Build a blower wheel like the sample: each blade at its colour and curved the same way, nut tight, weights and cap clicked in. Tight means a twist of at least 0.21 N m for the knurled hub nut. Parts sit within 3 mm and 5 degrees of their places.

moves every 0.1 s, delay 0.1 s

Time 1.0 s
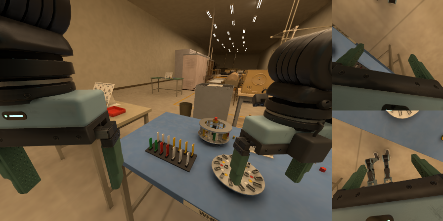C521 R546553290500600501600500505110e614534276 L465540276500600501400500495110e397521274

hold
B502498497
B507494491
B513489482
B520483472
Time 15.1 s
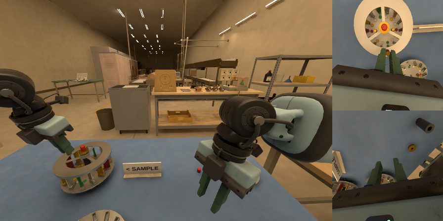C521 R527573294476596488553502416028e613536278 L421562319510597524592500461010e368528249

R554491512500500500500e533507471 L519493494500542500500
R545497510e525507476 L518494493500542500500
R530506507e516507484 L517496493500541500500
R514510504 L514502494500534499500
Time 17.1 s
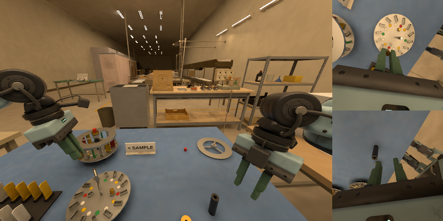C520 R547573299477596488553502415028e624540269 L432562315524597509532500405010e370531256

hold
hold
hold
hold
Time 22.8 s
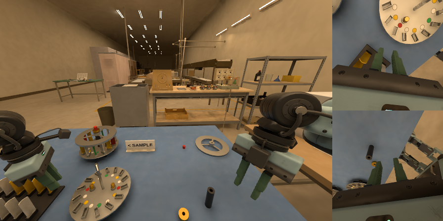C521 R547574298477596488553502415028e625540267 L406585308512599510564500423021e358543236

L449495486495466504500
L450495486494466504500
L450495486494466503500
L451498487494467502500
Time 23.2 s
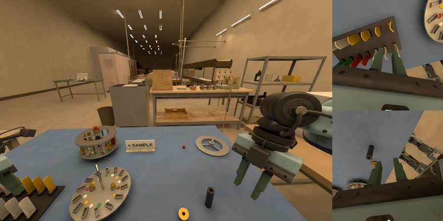C521 R547574298477596488553502415028e625540267 L381583302502600506596500472021e355545227

L456502488494470501500
L469507491496479501500
L484511495498489501500
L494508498499496500500
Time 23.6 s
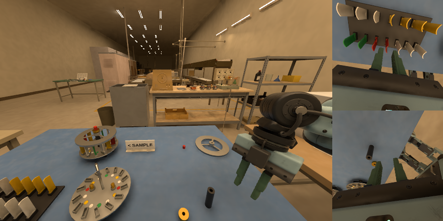C521 R547574298477596488553502415028e625540267 L368585298500600501600500504021e354547224

L499503500
hold
hold
hold
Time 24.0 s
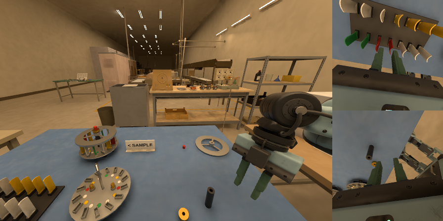C521 R547574298477596488553502415028e625540267 L367586298501600500600499506021e354547223

hold
L503507501
L507514501501501501500
L505519500
L501519500e500501496
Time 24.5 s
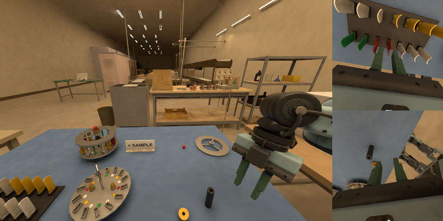C521 R547574298477596488553502415028e625540267 L369590298500600501600500505021e354548223

L500514500
L500507500
L500504500
L500501500
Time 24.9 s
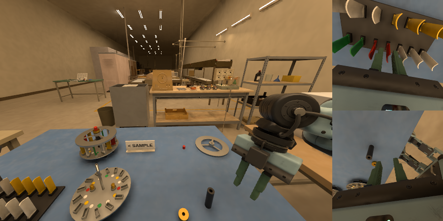C521 R547574299477596488553502415028e625540267 L369596298500600501600500505021e354549223

hold
L500500500500500500478
hold
hold
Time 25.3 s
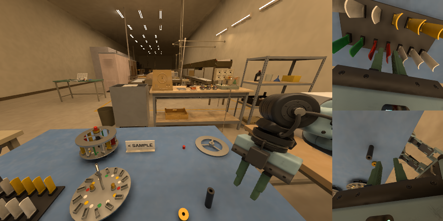C521 R547574299477596488553502415028e625540267 L369596298500600501600500505012e354549223

hold
L500498500
L500493500
L500486500
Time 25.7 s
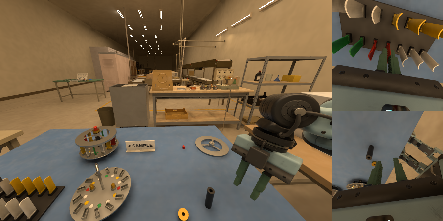C521 R547574299477596488553502415028e625540267 L369595298500600501600500505005e354549223

L501476500
L503466501
L513458503500504500500
L524457505500509500500e506483516
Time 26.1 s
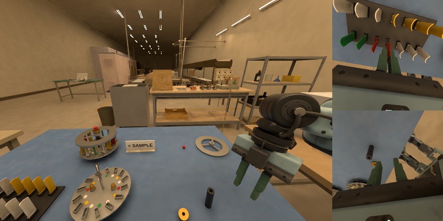C521 R547574299477596488553502415028e625540267 L370583299500600501600500504005e355546225

L538465507500513500500
L547475509499516500500
L552483510499518500500
L554485511500519499500e514484528
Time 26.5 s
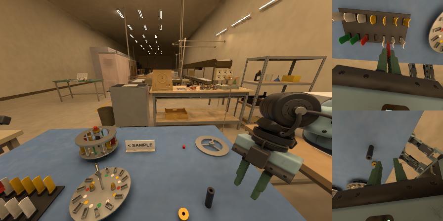C521 R547574299477596488553502415028e625540267 L390569302499600501598501480005e359538236

L554485511500519499500e517482529
L553485511500519499500e519482529
L553485511500519499500
L553485511500518500500
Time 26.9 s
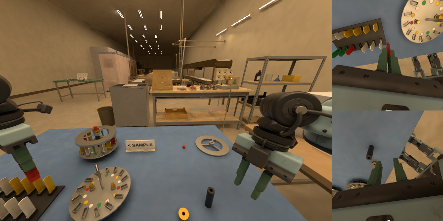C521 R547573298477596488553502415028e625540267 L413562307500600500588500452005e367530249

L554486510500518500500
L554486510500519499500
L554486510500519499500e534483528
L553486510500519500500
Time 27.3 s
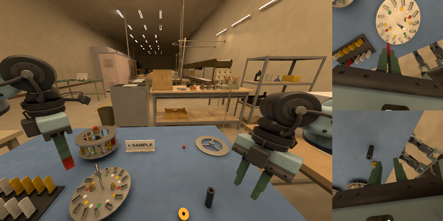C521 R547574298477596488553502415028e625540267 L433556310500600500574500432005e380523262

L554487510501519500500
L551494510501518500500
L541511508500514500500
L528528506500510499500
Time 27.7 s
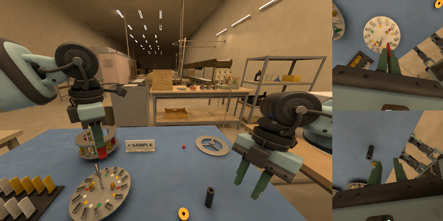C521 R547573298477596488553502415028e625540267 L458554315499600500551500414005e396520273

L513539503500505499500
L503543501e495518505
L500545500e494516503
L500543500
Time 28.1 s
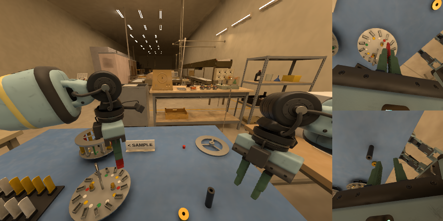C521 R547573298477596488553502415028e625540267 L461570316500600500547500412005e396528276

L500536500
L499525500
L499513500
hold
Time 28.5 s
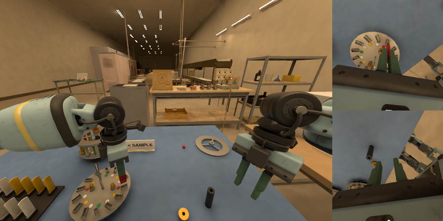C521 R547573298477596488553502415028e625540267 L461584316501600500547500412005e394533277

hold
L500503500
L499506500
L499507500
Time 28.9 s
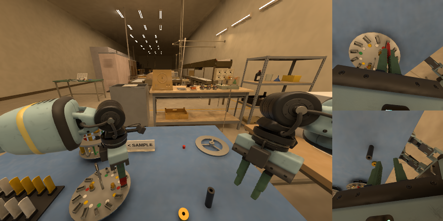C521 R547573298477596488553502415028e625540267 L461585316501600500547500412005e394534277

L500506500
L501507500
L500507500
L500505500
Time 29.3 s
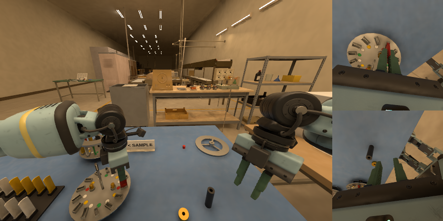C521 R547573298477596488553502415028e625540267 L461588316501600500547500412005e394535277

hold
hold
hold
L500500500500500500515
L500500500500500500509
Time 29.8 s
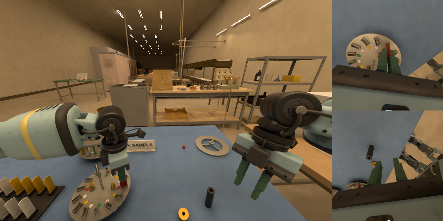C521 R547573298477596488553502415028e625540267 L461588316501600500547500412007e394536277

hold
hold
hold
hold
L500494500
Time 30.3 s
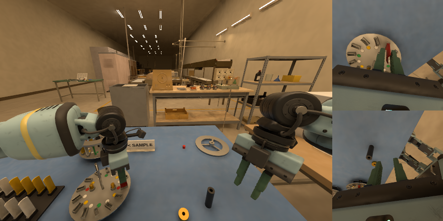C521 R547573298477596488553502415028e625540267 L461588316501600500547500412014e394536277

L500483500
L500469500
L500457500
L493453497500497500500e500476492
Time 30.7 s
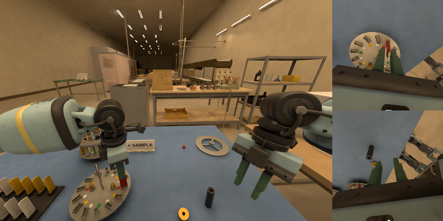C521 R547573298477596488553502415028e625540267 L461579316501600500547500412014e395530276

L480458494500490500500
L465473491500482500508
L453495489500477500500
L447510487500474500500
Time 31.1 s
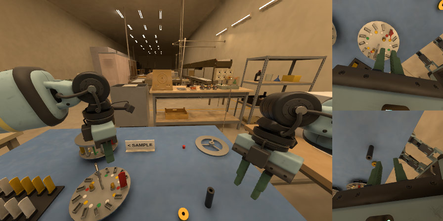C521 R547574298477596488553502415028e625540267 L450564313501600501563500422022e385526268

L446515487499473500500
L447515487499474501500e465512467
L447515487500474501500e468511465
L447515486500474500500e470513463
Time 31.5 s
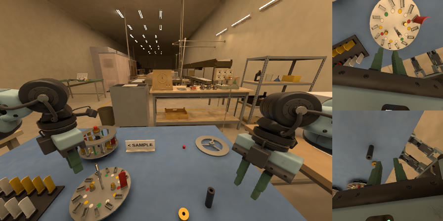C521 R547574298477596488553502415028e625540267 L424571307500600501590500457022e370531253

L447516486499474500500
L449518487499475501500
L452521488500476501500
L462521490500481501500
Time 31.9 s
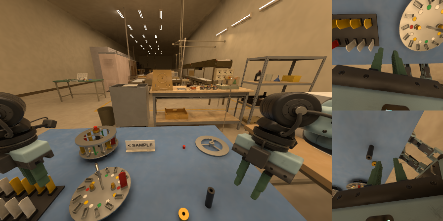C521 R547574298477596488553502415028e625540267 L402579301500600500600500494022e359539238

L477521494500489500500
L491516498500495500500
L498507499
hold
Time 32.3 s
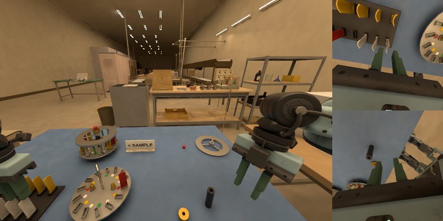C521 R547574298477596488553502415028e625540267 L396586299500600500600500505022e357543233

L500500500
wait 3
L500500501
hold
hold
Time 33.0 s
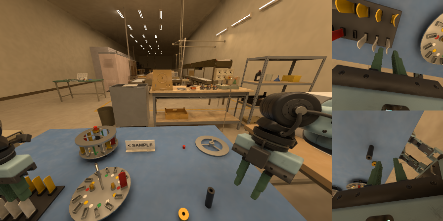C521 R547574298477596488553502415028e625540267 L396586300500600500600500505022e357543234

hold
L500508499
L500516499500500501500
L499520499
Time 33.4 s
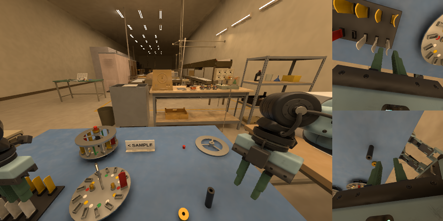C521 R547574298477596488553502415028e625540267 L396590299499600500600501505022e357544233

L499519500
L500513500
L500507500501500500478
L500503500
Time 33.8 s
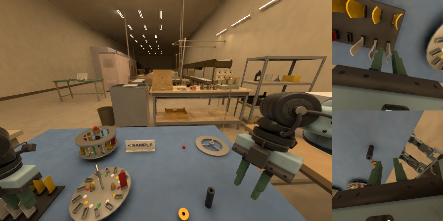C521 R547574298477596488553502415028e625540267 L396595299499600501600500505008e357546233

hold
hold
L500499500
L500494500
L500486500e501493500
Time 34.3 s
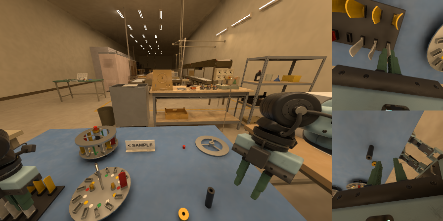C521 R547574298477596488553502415028e625540267 L396595299499600501600500505005e357545233

L501474500e502489502
L502463500
L505454502499502500500
L511450504499504500500
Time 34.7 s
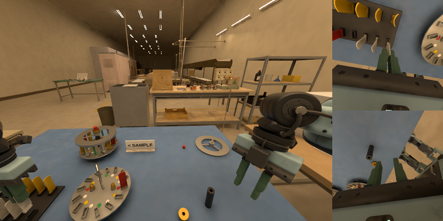C521 R547574299477596488553502415028e625540267 L396582299499600501600501505005e358540234

L525456510500508500500
L539465515500512500500e520475531
L547475519499514500500e525475535
L550482520500515500500e528479536
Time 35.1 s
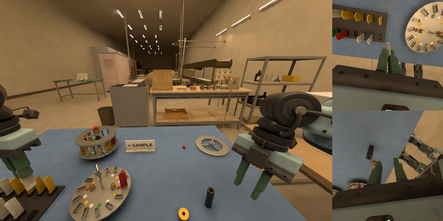C521 R547574298477596488553502415028e625540267 L409564304499600501600501491005e366530247

L552485521500516499500e531482536
L552485520500516499500
L553485520500516499500
L552485520500516500500
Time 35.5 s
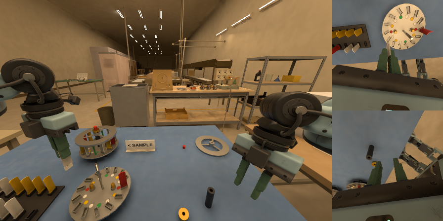C521 R547573298477596488553502415028e625540267 L431557313500600500595500467005e381523262

L551486520500516500500
L550490520501516500500
L541508516501513499500e532497519
L530526512500509499500e519507514
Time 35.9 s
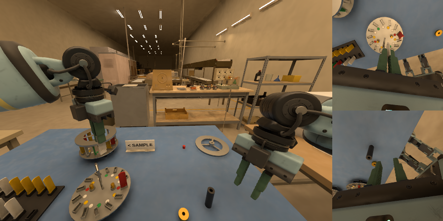C521 R547573298477596488553502415028e625540267 L453553321500600500584500446005e398520274

L515538507500505500500
L504544502
L500546500
L499545500
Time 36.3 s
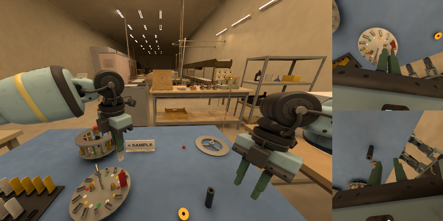C521 R547574298477596488553502415028e625540267 L459572324500600500580500441005e398528278

L499536500
L500525500
L500514500
hold
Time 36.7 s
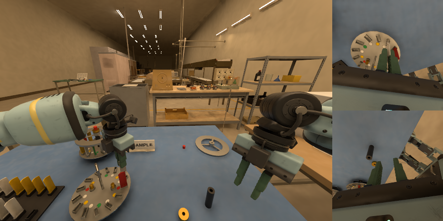C521 R547574298477596488553502415028e625540267 L459584324500600500580500441005e397534278

hold
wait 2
L500502500501501500500
L501505500501502499500
L501507500
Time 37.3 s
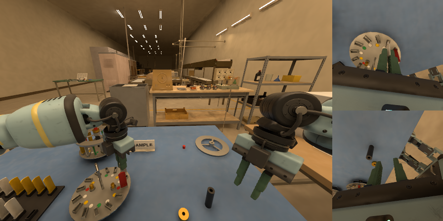C521 R547574298477596488553502415028e625540267 L459585324500600501580500440005e396534278

L500506500
L500507500
L500507500
L500505500
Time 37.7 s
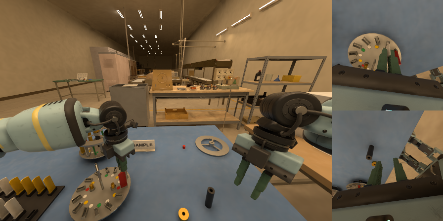C521 R547574298477596488553502415028e625540267 L459588324501600501579500439005e396536279

hold
hold
L500500500500500500515
L500500500500500500509
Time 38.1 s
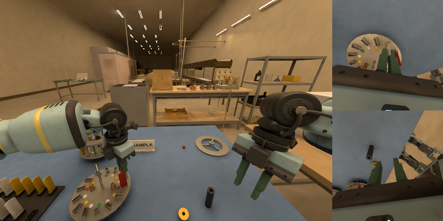C521 R547574298477596488553502415028e625540267 L459588324501600501579500439007e396536279

hold
L500500500
L500498500
L500489500
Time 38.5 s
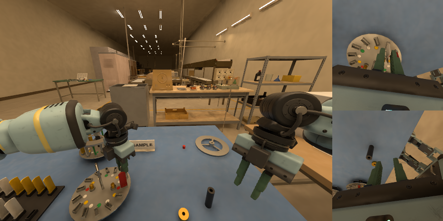C521 R547574298477596488553502415028e625540267 L459588324501600501579500439014e396536279

L500477500e503486498
L500464500
L498455499
L486456498499496500500
